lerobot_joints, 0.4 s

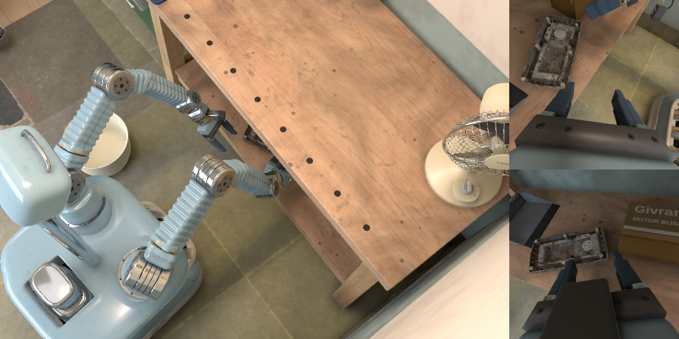R joints -20 68 -40 97 144 38 -146, 701 -175 363, 75 23 -62, 29 -96 0, 70. L joints 7 59 7 92 41 25 62, 604 42 361, 19 -65 -74, -96 -28 0, 70. Torso joints 202. Camera 41 -618 2259, 27 25 -93, 71 -71 2
{"right_j1.pos": -20.4, "right_j2.pos": 67.6, "right_j3.pos": -40.0, "right_j4.pos": 97.2, "right_j5.pos": 144.3, "right_j6.pos": 38.4, "right_j7.pos": -146.2, "right_grip.pos": 74, "left_j1.pos": 7.5, "left_j2.pos": 59.2, "left_j3.pos": 6.8, "left_j4.pos": 91.8, "left_j5.pos": 41.3, "left_j6.pos": 24.6, "left_j7.pos": 62.4, "left_grip.pos": 74, "t1.pos": 202.3}

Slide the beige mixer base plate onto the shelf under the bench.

{"done": true}
